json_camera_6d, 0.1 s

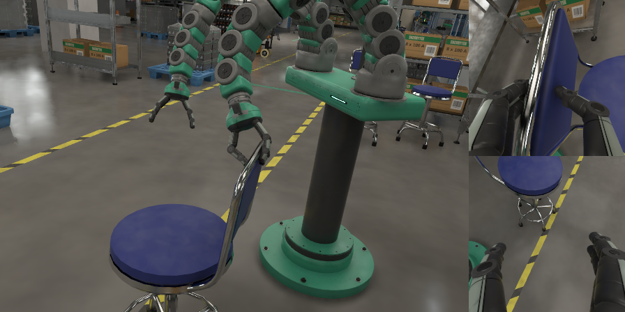R -227 -127 1364, -13 97 -22, -98 -16 -14, 126, tips 0 -75 146, 12 74 147, -12 74 147. L 48 9 926, 22 93 -30, -93 29 23, 21, tips 0 20 145, 12 -21 147, -12 -16 147. Camera 1122, 9 -92 -39
{"right": {"position": [-0.227, -0.127, 1.364], "rotation": [0.172, -0.202, -0.964, -0.977, -0.162, -0.140], "gripper": 0.126, "thumb": [0.000, -0.075, 0.146], "index": [0.012, 0.074, 0.147], "middle": [-0.012, 0.074, 0.147]}, "left": {"position": [0.048, 0.009, 0.926], "rotation": [-0.304, -0.229, -0.925, -0.928, 0.292, 0.233], "gripper": 0.021, "thumb": [0.000, 0.020, 0.145], "index": [0.012, -0.021, 0.147], "middle": [-0.012, -0.016, 0.147]}}

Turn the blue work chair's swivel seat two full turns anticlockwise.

{"right": {"position": [-0.227, -0.127, 1.364], "rotation": [0.172, -0.202, -0.964, -0.977, -0.161, -0.140], "gripper": 0.126, "thumb": [0.000, -0.075, 0.146], "index": [0.012, 0.074, 0.147], "middle": [-0.012, 0.074, 0.147]}, "left": {"position": [0.047, -0.007, 0.962], "rotation": [-0.139, -0.196, -0.971, -0.925, 0.375, 0.057], "gripper": 0.007, "thumb": [0.000, 0.010, 0.141], "index": [0.012, -0.009, 0.143], "middle": [-0.012, -0.001, 0.142]}}
